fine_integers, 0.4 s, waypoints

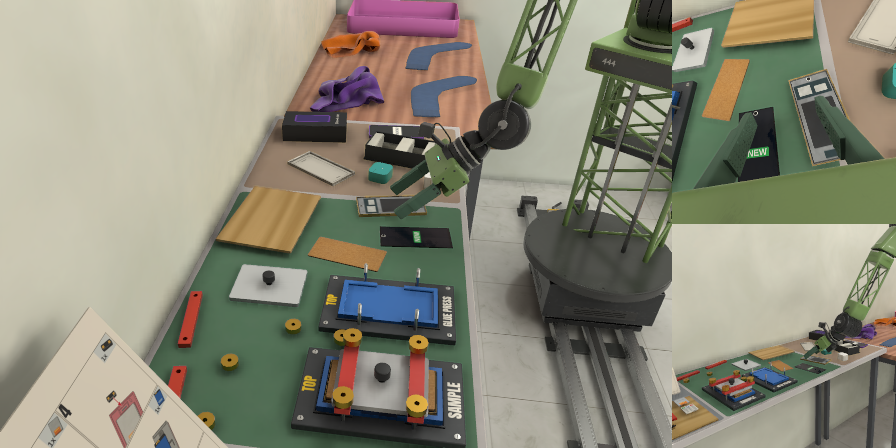R 1036 -65 868, 55 -51 -66, -68 -73 0, 77. Base. Camera 1780 543 1470, -57 -60 -57, -73 69 0
103578,-6452,86778,24343,-9580,11029,7662,0,0,0

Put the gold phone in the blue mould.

102026,-11589,85978,24083,-8831,12018,7663,43,10,7
